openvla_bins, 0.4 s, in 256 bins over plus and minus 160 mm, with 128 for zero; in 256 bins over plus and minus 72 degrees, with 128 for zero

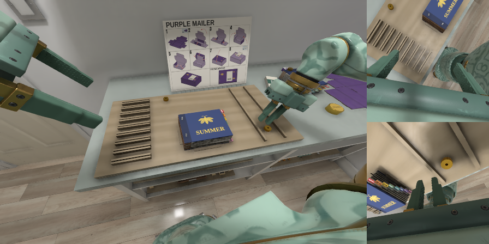R 284 -10 422, -30 72 63, 92 40 -3, 16. L -165 -43 209, 40 37 84, 51 67 -54, 110. Base. Head -21 51. Camera 402, 0 -63 -78

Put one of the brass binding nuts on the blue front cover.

151 137 132 138 168 136 38 128 128 128 128 128 128 255 128 128 128 128 128
